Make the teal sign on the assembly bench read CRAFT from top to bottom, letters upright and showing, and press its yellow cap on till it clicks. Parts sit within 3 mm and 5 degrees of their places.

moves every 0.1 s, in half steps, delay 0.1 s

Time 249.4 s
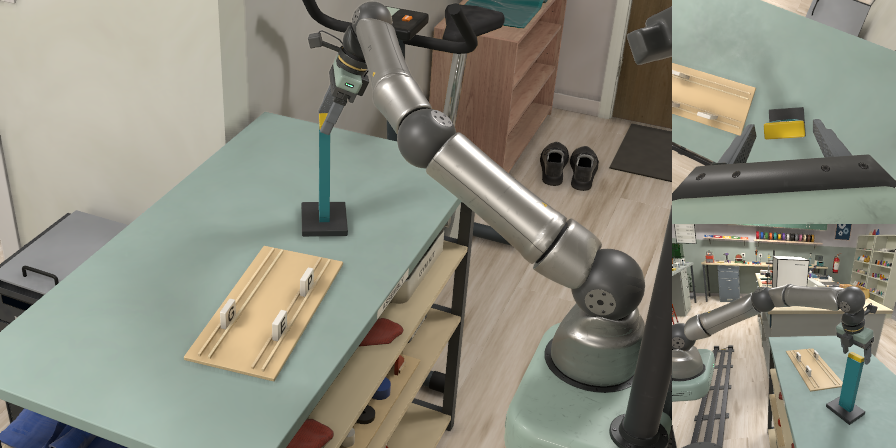C532 R497734720460592497494501600078e541698636

hold
R500494500
R498486499
R500476500
R501468498500502500503
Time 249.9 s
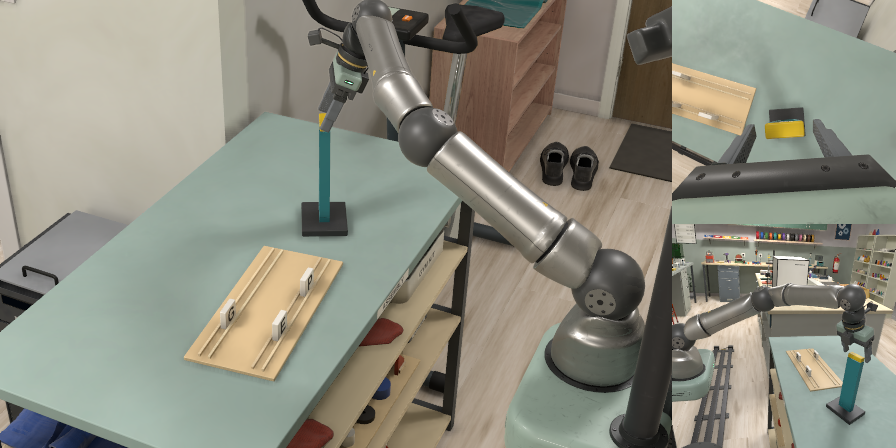C532 R496732720460592497494501600078e542697636

R505466494
R513468484
R523464475
R532456464
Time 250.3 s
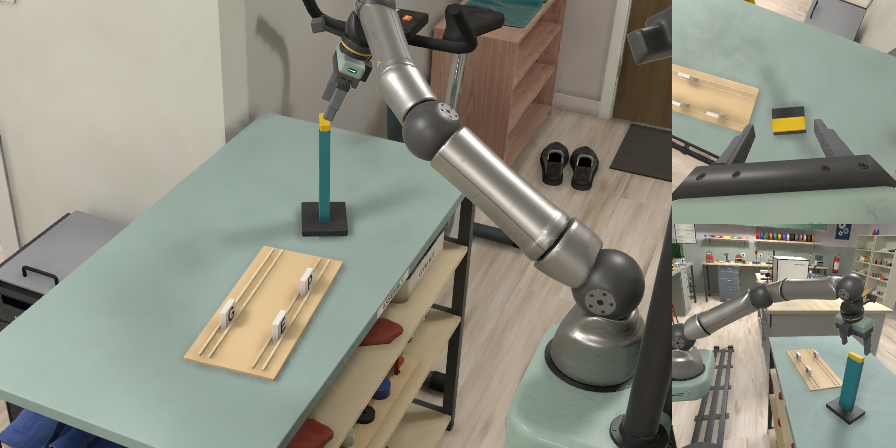C532 R499725718460592497495501600081e543694635

R534454461
R530458465
R522470476
R513484487
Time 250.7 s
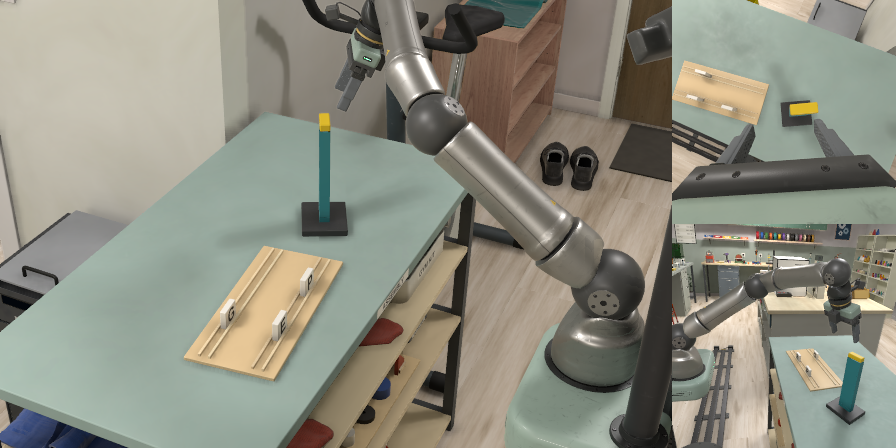C532 R505716711460592498495501600081e544687627

R504494495
R501498498
hold
hold
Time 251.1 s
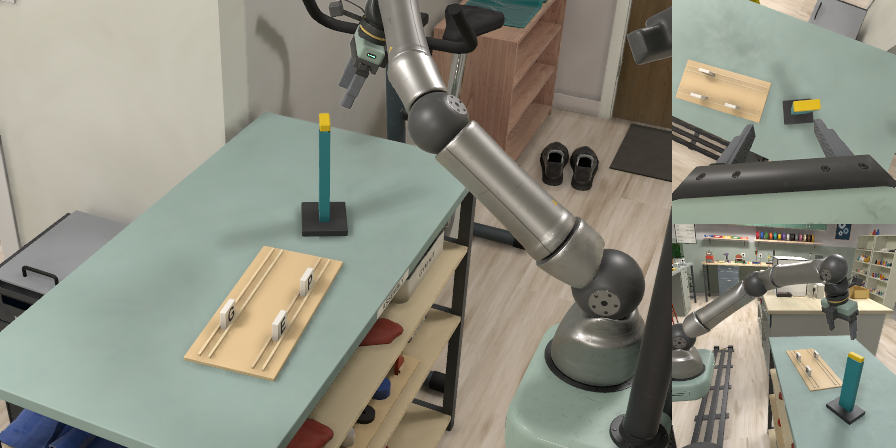C532 R507714709460592497495501600081e545685625

hold
hold
hold
hold
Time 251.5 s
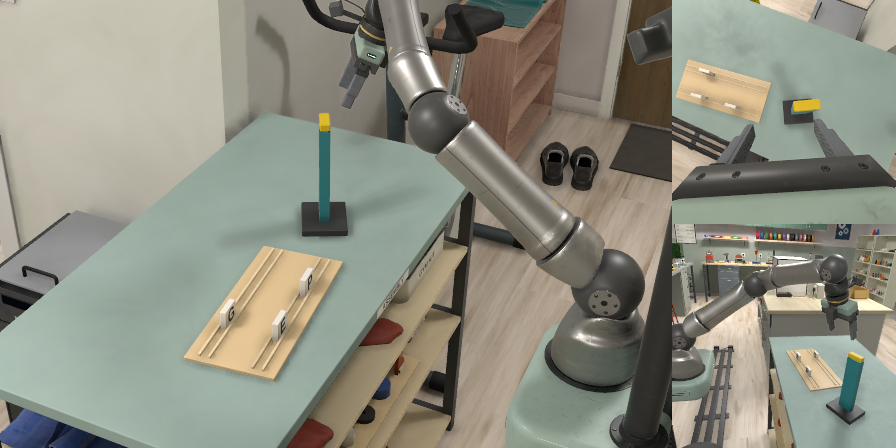C532 R507714709460592497495501600081e545685625

hold
hold
hold
hold
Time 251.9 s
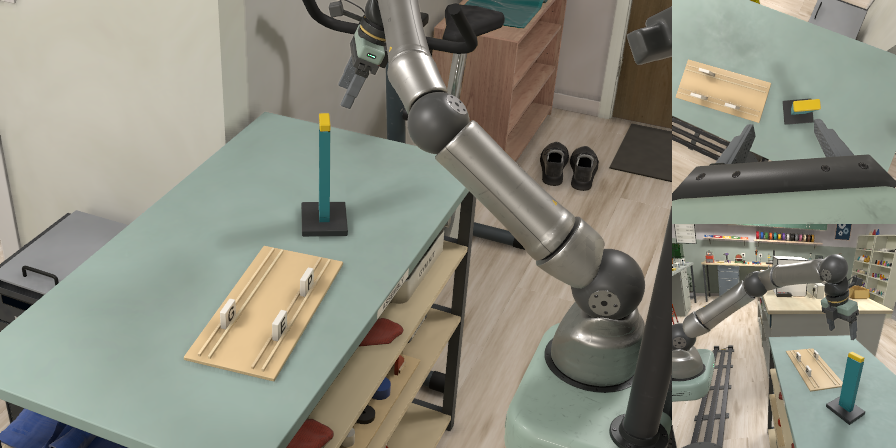C532 R507714709460592497495501600081e545685625

done
